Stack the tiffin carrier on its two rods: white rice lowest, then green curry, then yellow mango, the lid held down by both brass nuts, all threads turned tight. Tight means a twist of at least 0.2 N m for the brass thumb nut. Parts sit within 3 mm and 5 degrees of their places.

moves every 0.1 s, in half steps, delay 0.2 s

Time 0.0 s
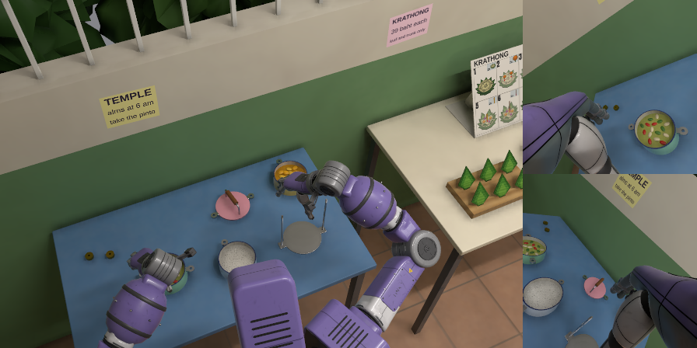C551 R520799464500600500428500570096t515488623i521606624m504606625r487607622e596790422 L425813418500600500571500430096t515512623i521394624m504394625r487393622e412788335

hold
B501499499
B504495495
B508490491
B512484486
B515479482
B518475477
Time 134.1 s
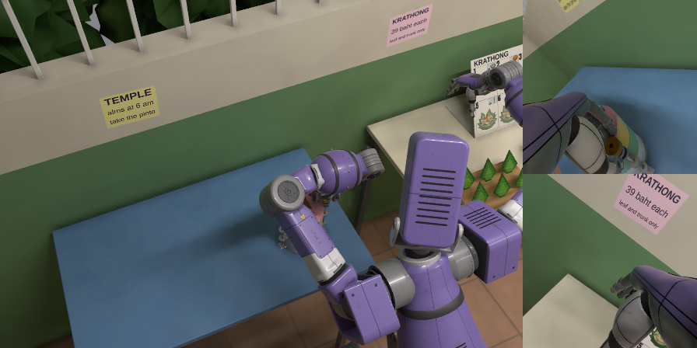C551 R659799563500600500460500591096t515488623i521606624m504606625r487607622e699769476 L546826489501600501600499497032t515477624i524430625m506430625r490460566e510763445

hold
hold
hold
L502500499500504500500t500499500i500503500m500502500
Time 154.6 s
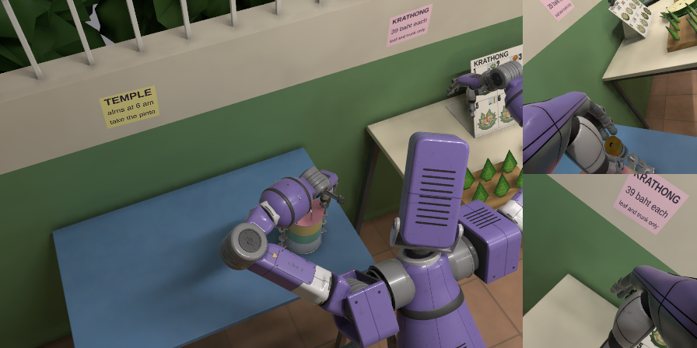C551 R659799563500600500460500591096t515488623i521606624m504606625r487607622e699770476 L546826488500600500466500406032t515477624i524430626m506429626r490460566e487766411

L500500500500392500500e526524589
L500500500500390500500e542520601
L502500500500386502500
L502502500498388501500
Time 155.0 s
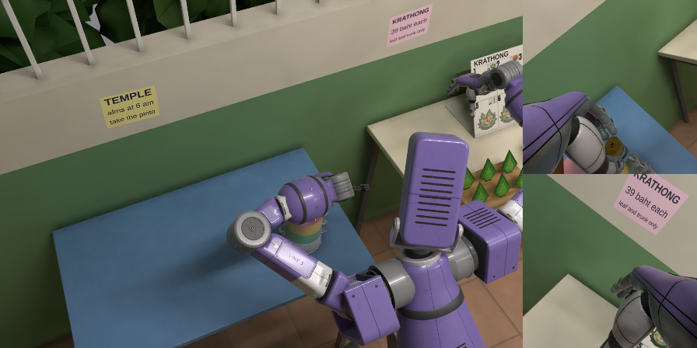C551 R659799563500600500460500591096t515488623i521606624m504606625r487607622e699770476 L546826488501600500536500407032t515477624i524430626m506429626r490460566e489769422

L502500500498388501500
L500502498498388501500e580472562
L500504498498388501500e581464548
L502502499498404501500e571460530
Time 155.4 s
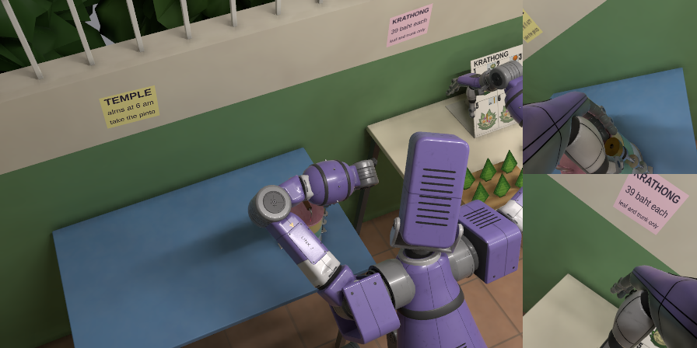C551 R659799563500600500460500591096t515488623i521606624m504606625r487607622e699770476 L547826489501600501592499461032t515477624i524430626m506429626r490460566e502768440

L502502499498422501500
L500500500500454502500
hold
L500500500500498500500
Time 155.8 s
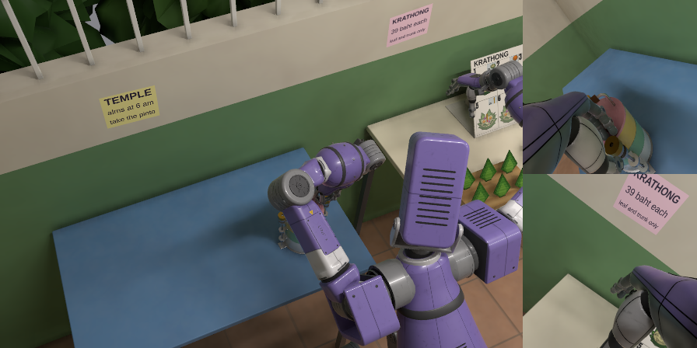C551 R659799563500600500460500591096t515488623i521606624m504606625r487607622e699770476 L547826488500600500597500524032t515477624i524430626m506429626r490460566e516761448

hold
Lt500497500i500504500m500504500
L500500500500504500500t500495500i500506500m500506500
L500500500500508500500t500495500i500506500m500506500
L500500500500512500500t500495500i500506500m500506500
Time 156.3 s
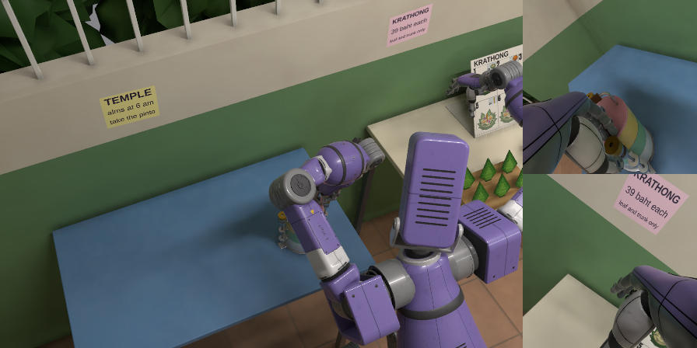C551 R659799563500600500460500591096t515488623i521606624m504606625r487607622e699770476 L547826488500600500596500526029t515475624i524432626m506431626r490460566e517762449

L500500500500518500500t500498500i500502499m500505499e496490491
L500500500500532500500t501487497i499508498m500507497r500500499
L500500500500546500500t502475491i498514495m499512494r500500497
L500500500500566500500t502474490
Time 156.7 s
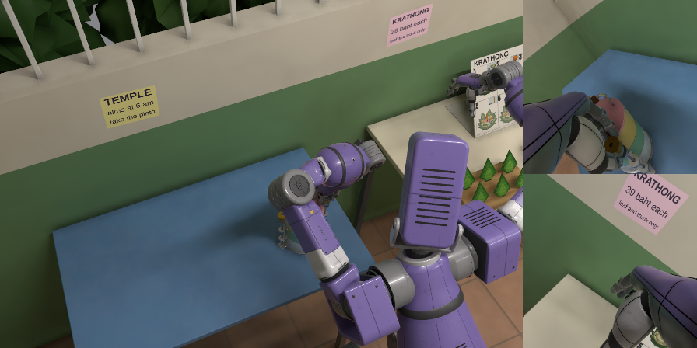C551 R659799563500600500460500591096t515488623i521606624m504606625r487607622e699770476 L547826488500600500599500516021t515472625i524436626m506436626r490460566e516761448

L500500500500584500500t501478492i498511496m499510495r500500497
L500500500500600500500i497511496r500500497e438506448
L500500500500608498500t502476491i497513496m500511495e419534441
L500500500500610498500t502473489i497514495m500512494r500499497e404566438
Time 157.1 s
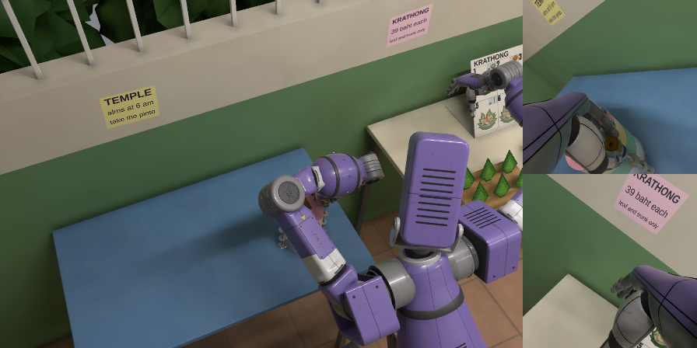C551 R659799563500600500460500591096t515488623i521606624m504606625r487607622e699770476 L547827488500600500594500465018t516470624i525437625m505437625r490460562e510761443

L498500500500610500500t502471488i497516494m500514494r500499497
L498500500500612500500
L500500500500610500500m500513494r500499498
L498500500500608500500
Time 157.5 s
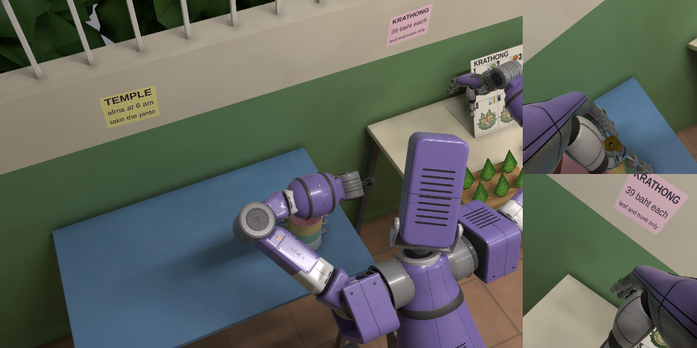C551 R659799563500600500460500591096t515488623i521606624m504606625r487607622e699770476 L547827488500600500541500409018t516470624i523437625m505437625r490459558e493771430

L498500500500604500500t502473490i498515495m500512495r500499498
L498500500499602498500t501474490r500499499
L500500500499602498500
L500500502499604498500t501476491i498514495m500512495e497548520
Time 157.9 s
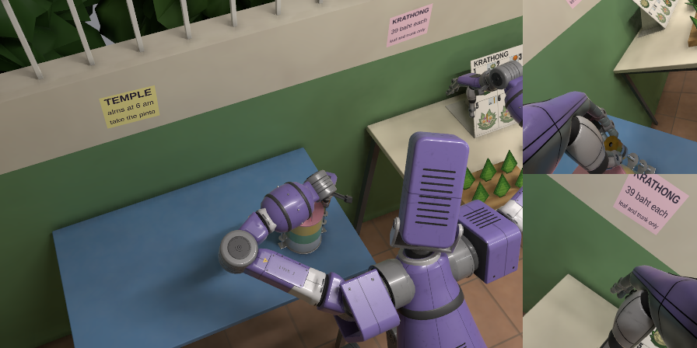C551 R659799563500600500460500591096t515488623i521606624m504606625r487607622e699770476 L547827488499600500466500406018t516470624i523437625m505437625r490458556e482782416

L500500502498610500500t501477491m500511495
L500500500498612500500
L500500500498614500500t500478492i498514495
L500500500498612500500t499477491e542512582
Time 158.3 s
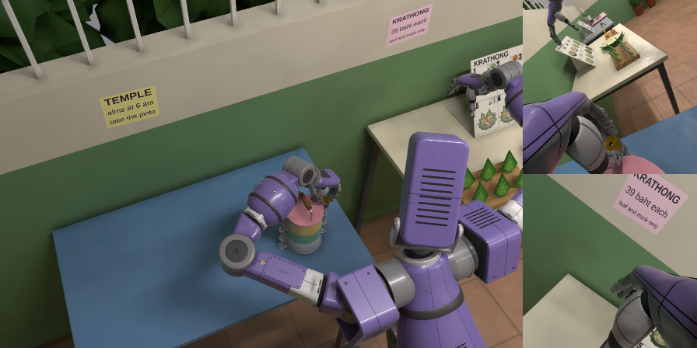C551 R659799563500600500460500591096t515488623i521606624m504606625r487607622e699770476 L546827488499600501411499455018t516469624i524436626m505437625r490457556e482791419

L500500500496612499500
L500500498496612501500t499476491i497515495m500512495e560492584
L500500498498616501500
L502500499500614502500t500474489i497516494m500513494e567480572
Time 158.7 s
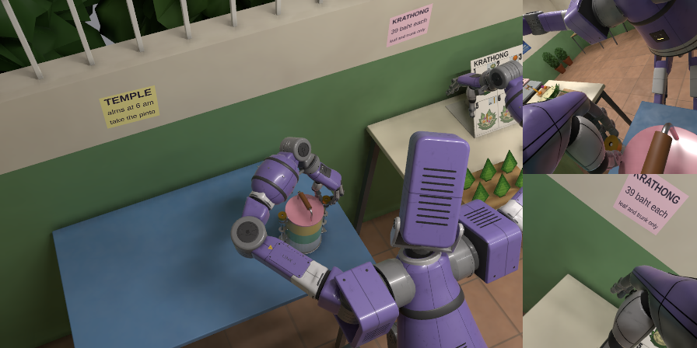C551 R659799563500600500460500591096t515488623i521606624m504606625r487607622e699769476 L546827489500600501405500532018t516469624i524437625m505437625r490457556e489795435

L500500498500612502500e566454559
L500500498500604502500e560432539
L498500500500586502500t498472488i498517494e552422523
L498498500500558500500t497471488m501513495e537436509
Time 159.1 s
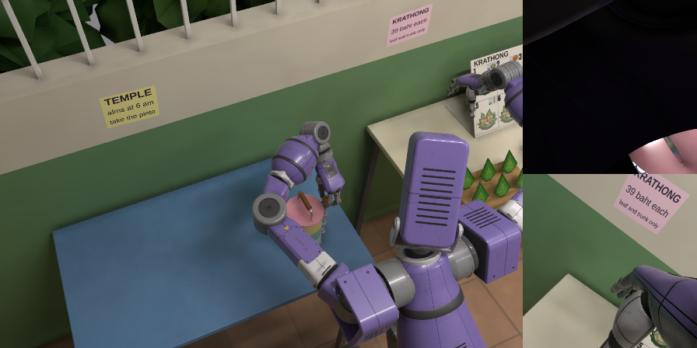C551 R659799563500600500460500591096t515488623i521606624m504606625r487607622e699770476 L546827489500600501449500586018t517470624i523437625m505438625r490457556e503790450

L496498499500526500500t496470487i498518493
Lm501512494
L496500499t495471488i497517494m500512494
Lt497475490i496514495m500511495
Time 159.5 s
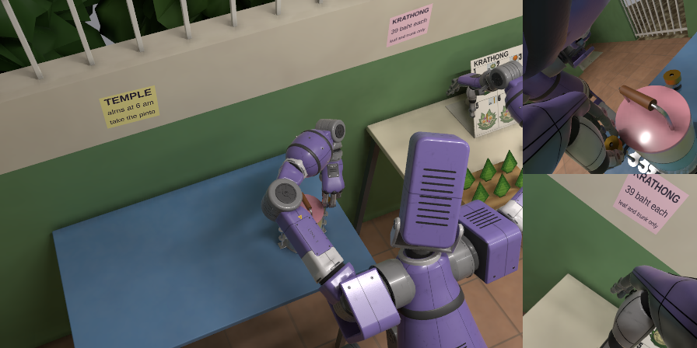C551 R659799563500600500460500591096t515488623i521606624m504606625r487607622e699770476 L547827488500600500490500600017t518469624i525437625m505438625r490457556e510778453

Lt497488496i498507498m500506498
Lt501500500i501500500m501500500
Lt500501500i501499500m501499500
Lt500501500i500498500m501498500
Lt499502500i500498500m500498500
Lt500503500i500497500m500498500
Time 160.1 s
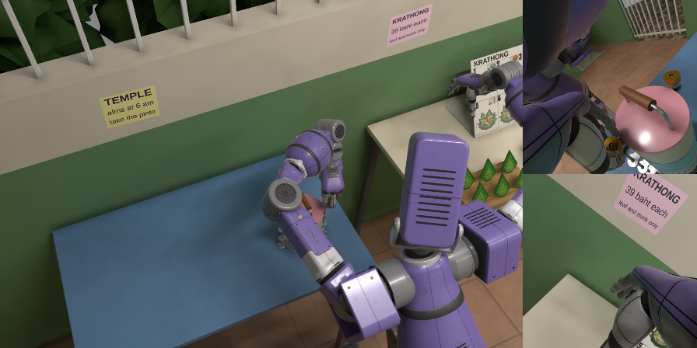C551 R659799563500600500460500591096t515488623i521606624m504606625r487607622e699770476 L546827488500600500491500600021t519471624i526436625m505436626r490457556e510778453

Lt498505500i499495500m500495499r500501504
Lm501495499r500502506
Lt497502500m501497500r500502507
Li499499500r500501505
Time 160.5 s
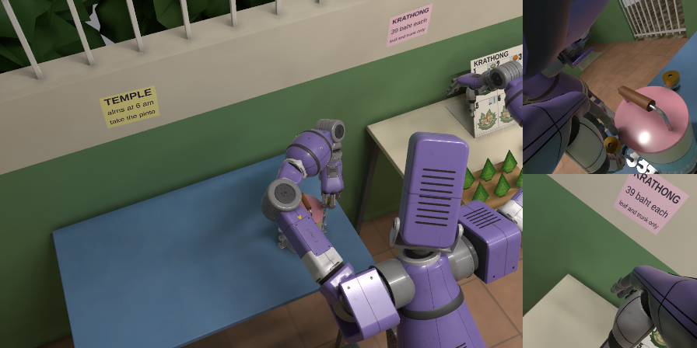C551 R659799563500600500460500591096t515488623i521606624m504606625r487607622e699770476 L546827488500600500491500600029t518475624i525431625m505431625r490458558e510778452

L502498500500488500500r500500504
L502496500500468500500r500500502
L500496500500442500500e476494480
L500498500500422500500
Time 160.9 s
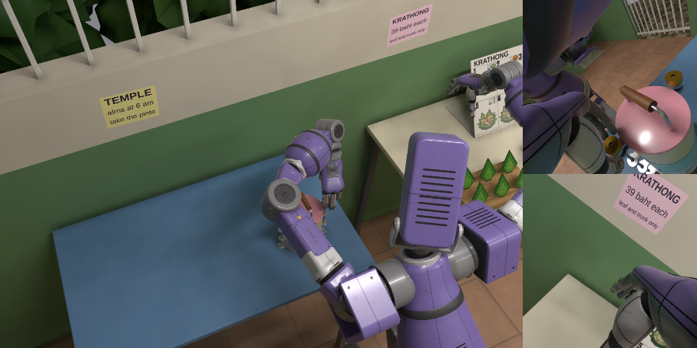C551 R659799563500600500460500591096t515488623i521606624m504606625r487607622e699770476 L546826488500600500485500599032t515476624i524430625m506429625r490460565e510778452

L498498500500404500500
L498500500500396498500e440496440
L500500500500388498500e433506428
L500500498500388498500
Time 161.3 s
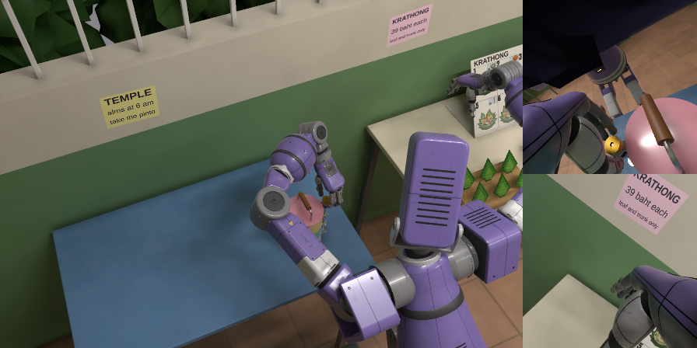C551 R659799563500600500460500591096t515488623i521606624m504606625r487607622e699770476 L546826488499600500432499574032t515476624i524430625m506429625r490460566e503778446

L500500498500386498500
L500498500500386498500
L500498500500388498500
L500500500500386500500
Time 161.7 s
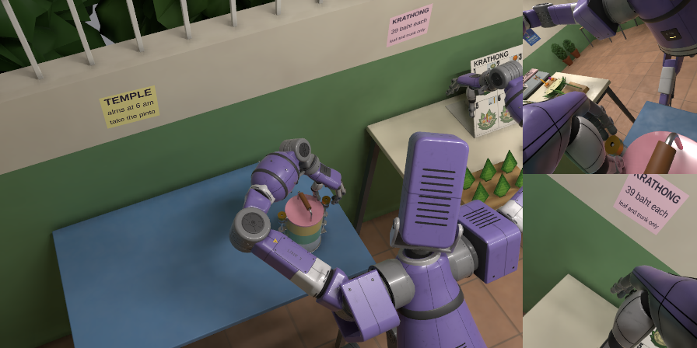C551 R659799563500600500460500591096t515488623i521606624m504606625r487607622e699770476 L546826488499600500400499503032t515476624i524430625m506429625r490460566e490778430

L500500498502398499500
L502498499502410499500e505448452
L502498499502418500500e511452470
L502500499500420500500e511472490
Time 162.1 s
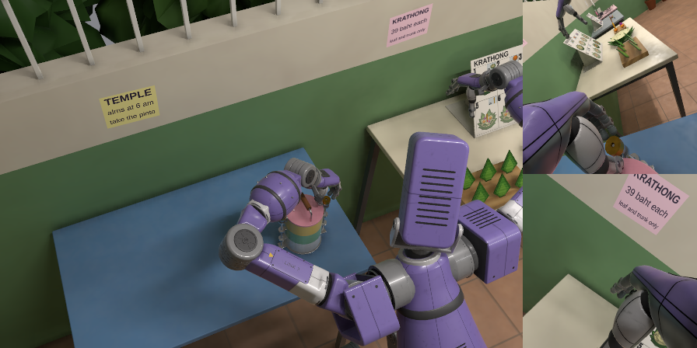C551 R659799563500600500460500591096t515488623i521606624m504606625r487607622e699770476 L546826488500600500426500432032t515476624i524430625m506429625r490460566e485773414

L500502500500418500500e502496507
L500502502500414500500e503510530
L500502502500404500500e511518556
L502502500502398500500e522522579
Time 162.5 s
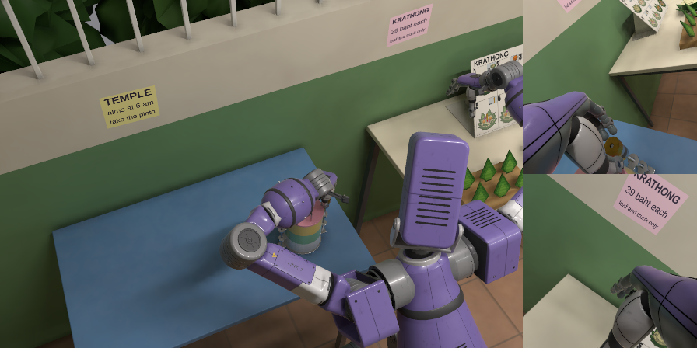C551 R659799563500600500460500591096t515488623i521606624m504606625r487607622e699770476 L546826488500600499469499405032t515476624i524430625m506429625r490460566e487767412

L502502500502404500500e532522588
L502502500500424500500
L500502500500456502500
hold
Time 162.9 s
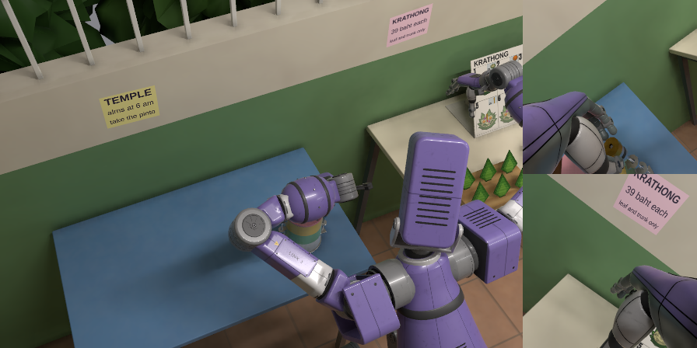C551 R659799563500600500460500591096t515488623i521606624m504606625r487607622e699770476 L547827488501600501542500409032t515476624i524430625m506429625r490460566e490771425

hold
L500500500498500500500
L500500500
hold
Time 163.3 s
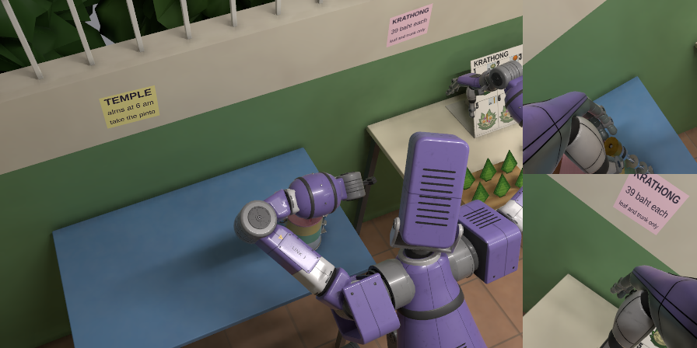C551 R659799563500600500460500591096t515488623i521606624m504606625r487607622e699770476 L546827488500600501553501415032t515476624i524430625m506429625r490460566e494770430

Lt500498500i500503500m500504500
Lt500492500i500505500m500505500
Lt500491500i500505500m500505500
Lt500502500i500505500m500505500
Li500505500m500505500
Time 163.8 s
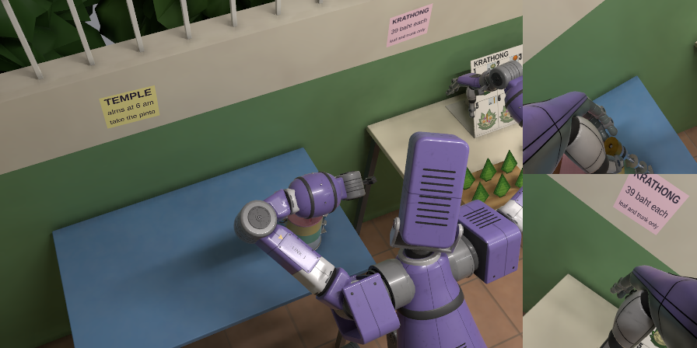C551 R659799563500600500460500591096t515488623i521606624m504606625r487607622e699770476 L547827488500600500553500415027t515474624i524432625m506433625r490460566e494770431

Lt500491498i499503499m500503498
Lt502476494i498509497m500509496r500500498
Lt503465486i498514494m499514492r500500497
L500500500500506500500t504465485i498516494m499516492
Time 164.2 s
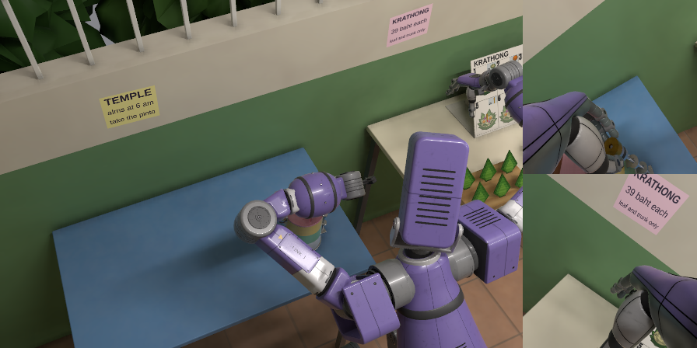C551 R659799563500600500460500591096t515488623i521606624m504606625r487607622e699770476 L546827488500600500553500415022t515474624i524437625m506437625r490460566e493770430

L498500501500528500500t503465485i497517494m499517492r500500497
L498498501500552500500i497516494r500500497
L498498500500564500500t501466485
L498500500502560500500t498467486i498515494m500515493r500499497
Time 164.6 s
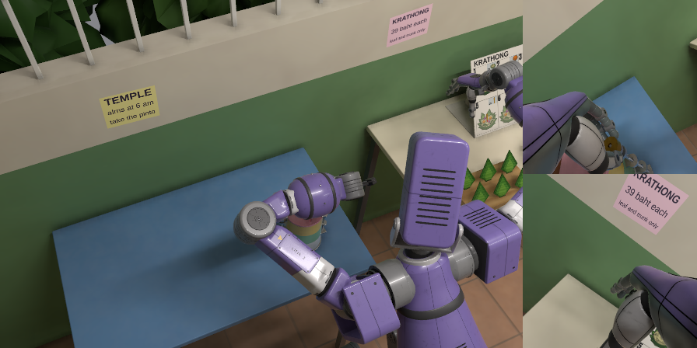C551 R659799563500600500460500591096t515488623i521606624m504606625r487607622e699770476 L547827488500600500547500412017t517470624i524439625m506437624r490460562e492771429

L500500500502538499500t497469487m500513494
Lt494471488i498515494m500511495r500499497
Lt492473489i498515495m500509496
Lt491474490i497514495m501509496r500499498
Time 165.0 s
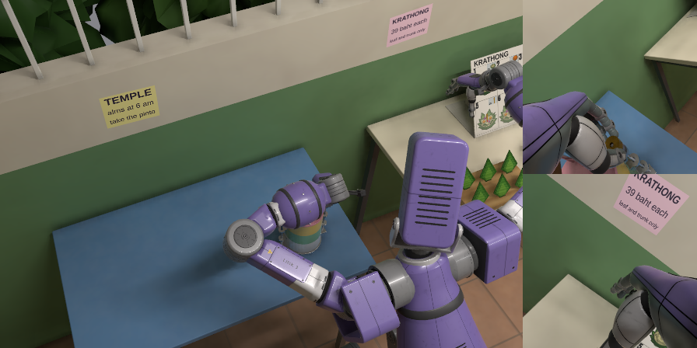C551 R659799563500600500460500591096t515488623i521606624m504606625r487607622e699770476 L546827488500600500511500401016t522470624i524437625m505440624r490459559e486777421

Lt496482494i498510497m501506497
Lt498495499i499503499m500502499r500500501
Lt500501500i501500500m499500500
Lt500501500i500499500m500499500
Lt500501500i500498500m500498500
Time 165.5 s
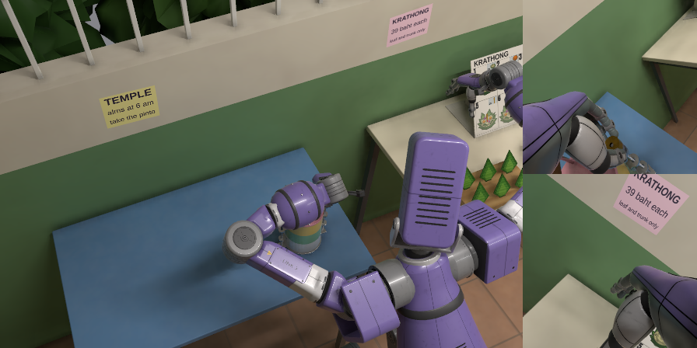C551 R659799563500600500460500591096t515488623i521606624m504606625r487607622e699770476 L546827488500600500510500400018t522471624i524437625m505439624r490458557e485777420

Lt500502500i500498500m500498500
Lt498505500i500494500m500494500r500501502
L500500500t495505500i500496500m501493500r500501505
Lt494503500i500497500r500501506
Lr500501505
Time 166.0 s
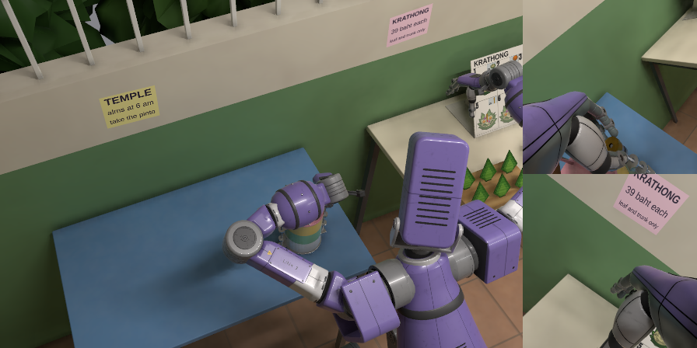C551 R659799563500600500460500591096t515488623i521606624m504606625r487607622e699770476 L547827488500600500509500400025t522474624i524433625m504435625r490458558e485777420

Lt497500500m501500501r500500503
Li499499500r500500502
hold
hold
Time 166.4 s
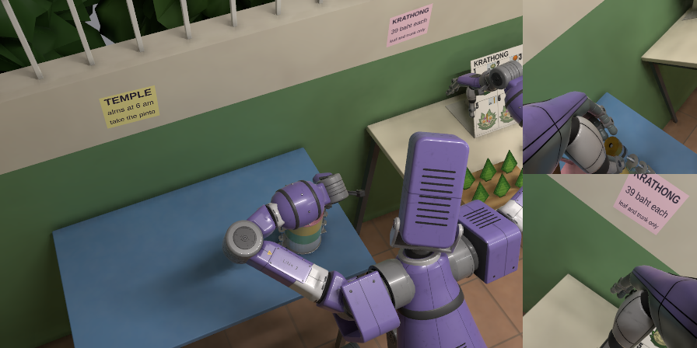C551 R659799563500600500460500591096t515488623i521606624m504606625r487607622e699770476 L547827488500600500509500400032t516477624i524430625m506430625r490460565e485777420

Lt500496500i500503500m500504500r500500501
Lt500495500i500505500m500506500
Lt500495500m500506500
Lt499495500i500505500m500506500
Lt499501500i500505500m500503500
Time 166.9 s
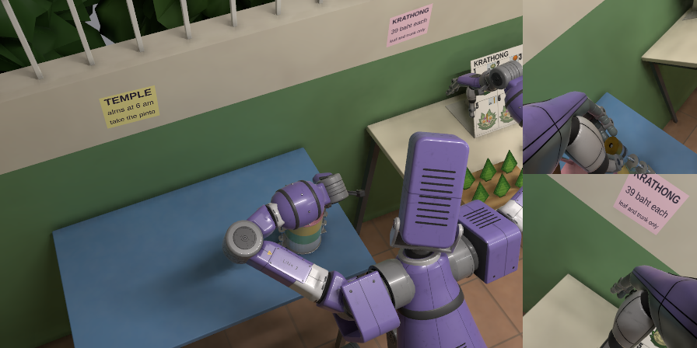C551 R659799563500600500460500591096t515488623i521606624m504606625r487607622e699770476 L546827488500600500509500400025t516474624i523433625m506435626r490460566e485777420

Li500505500m500501499
Lt500491498i500503499m500506498r500500499
Lt502476493i499508497m499511495r500500497
Lt504466487i498514495m499516493
Lt503473490i498511496m499513494r500500497
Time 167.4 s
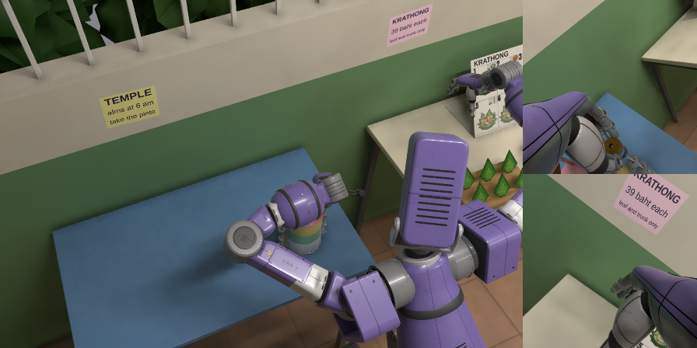C551 R659799563500600500460500591096t515488623i521606624m504606625r487607622e699770476 L546827488500600500509500400021t515473625i524437625m506437626r490460566e485777420

L500500500500502500500i498512496m500514494r500500497
L500500500500512500500t501475491
L500500500500524500500r500500497e492506484
L500500500500538500500
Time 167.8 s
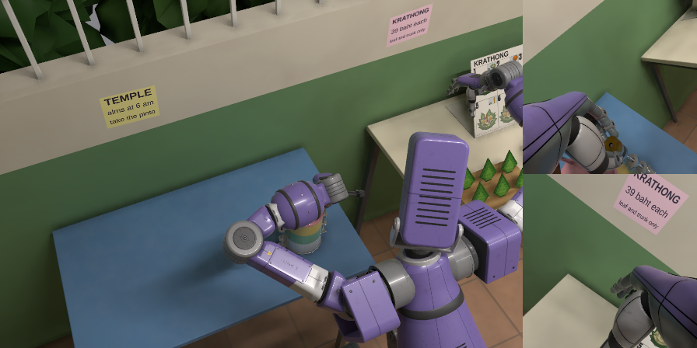C551 R659799563500600500460500591096t515488623i521606624m504606625r487607622e699770476 L546827488500600500509500400019t516471624i524437625m505438625r490460562e485777420

L500500500500548500500t501474491r500499497
L500500500500556500500
L502500500500558500500t499473489i498513495r500499498
L502500500500552500500t497470487i497515494m500514493r500499498
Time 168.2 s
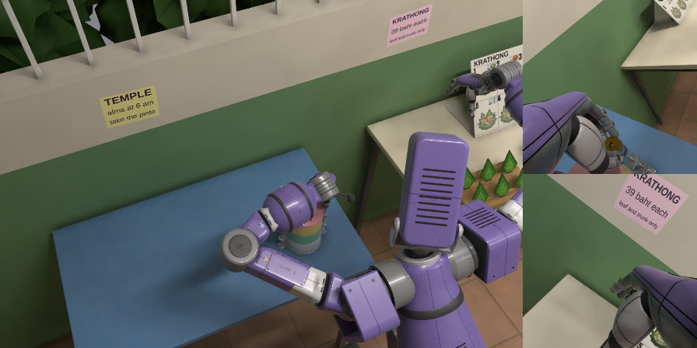C551 R659799563500600500460500591096t515488623i521606624m504606625r487607622e699770476 L546827488500600500479500402018t518471624i524437625m506439625r490459558e483780416

L502498500500542500500t496467485i497517493m500514493e497506495
L502498500500524500500t495466484i497519493r500499499
Lt493466485
Lt491466485
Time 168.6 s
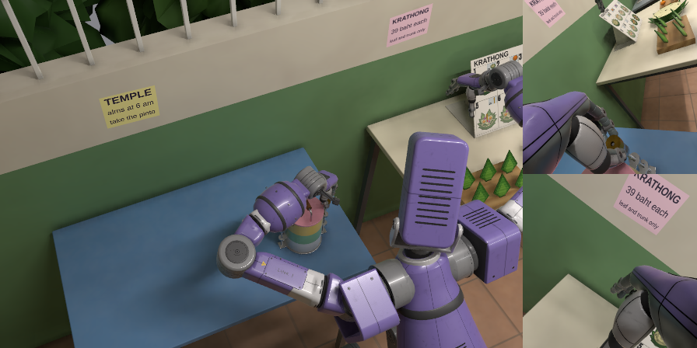C551 R659799563500600500460500591096t515488623i521606624m504606625r487607622e699770476 L546827488500600500451500413016t523470624i523436625m506441624r490458556e481784414

hold
Lt494475490i498514495m500509496
Lt497493498i500504499m500503499
Lt500501500i500499500m500499500
Li500499500m500499500
Lt499501500i500498500m500498500
Lt499501500i500497500m500498500
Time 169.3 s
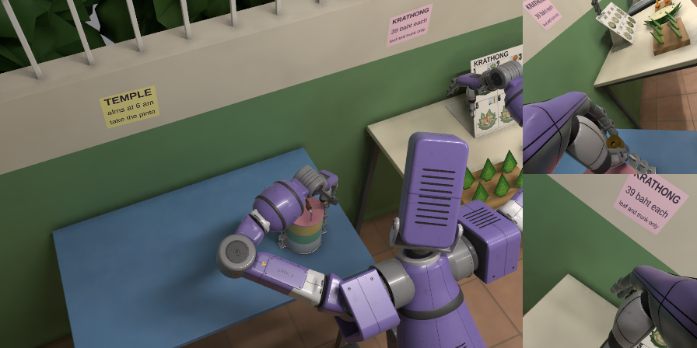C551 R659799563500600500460500591096t515488623i521606624m504606625r487607622e699770476 L546827488500600500448500415018t524471624i524436625m506441625r490457556e481783414

Lt497505500i500494500m500491500r500501502
Lt493506500i500496500m500490500r500501505
Lt493504500i500498500m501491500r500503506
Lt495501500m500497500r500502506
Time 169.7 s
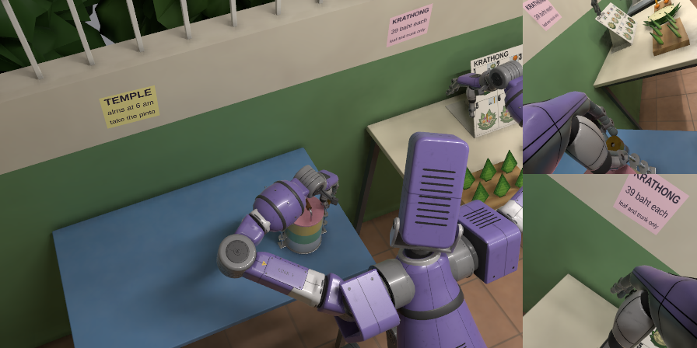C551 R659799563500600500460500591096t515488623i521606624m504606625r487607622e699770476 L546827488500600500447500415025t524474624i524432625m506436625r490457556e481783414

Lt497499500r500501505
Lm500501500
hold
Lt499500500r500500501
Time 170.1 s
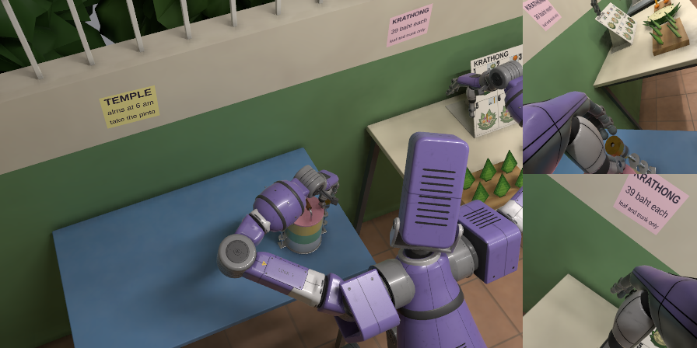C551 R659799563500600500460500591096t515488623i521606624m504606625r487607622e699770476 L546827488500600500447500415034t516477624i524430625m506428625r490460564e481783414

hold
L500498500t499502500i500498500m500499500
L500486500t500502500
L499468498500498500500
L491442496500492500500
L480420491500482500500
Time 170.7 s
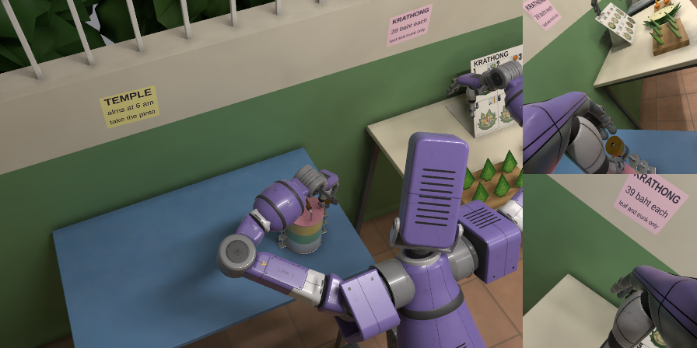C551 R659799563500600500460500591096t515488623i521606624m504606625r487607622e699770476 L546826488500600500447500415035t515478624i524428625m506428625r490460566e481783414

L466416486500470500500
L449424480500460500500e496484466
L429450470500448500500e488504454
L416482465500442500500e486520449
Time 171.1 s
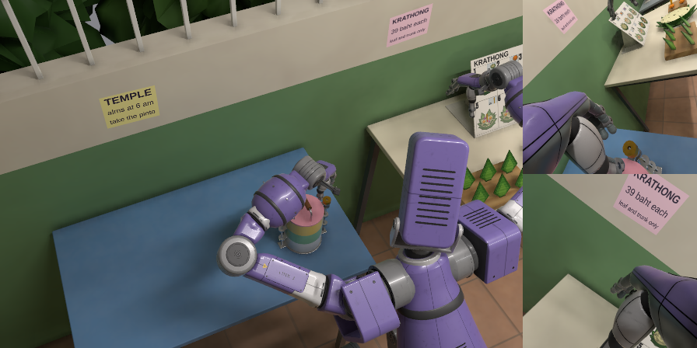C551 R659799563500600500460500591096t515488623i521606624m504606625r487607622e699770476 L543811486500600500458500409036t515479624i524428625m506428625r490460566e482778410

L412512462498440500500
L414536465498440500500
L429560470500446502500
L442574476500454502500
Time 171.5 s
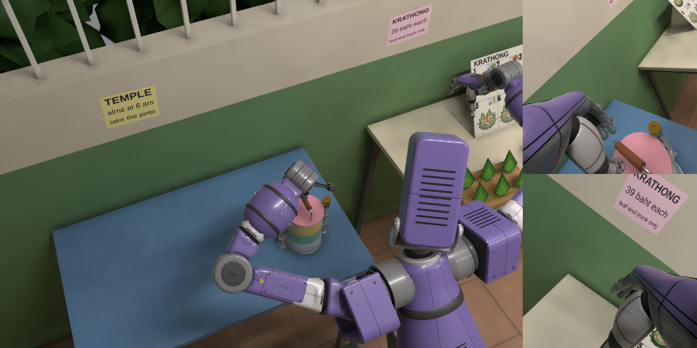C551 R659799563500600500460500591096t515488623i521606624m504606625r487607622e699770476 L526806480501600500497500400036t515479624i524428625m506428625r490460566e479781400

L459574482500468502500
L474564490500480500500
L489546495
L497532497
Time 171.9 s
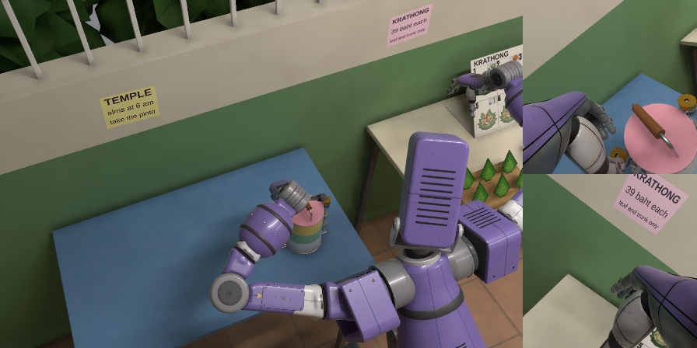C551 R659799563500600500460500591096t515488623i521606624m504606625r487607622e699770476 L515817475500600500527500404036t515479624i524428625m506428625r490460566e477788390

L500516500
hold
hold
L500500500t500499500i500501500
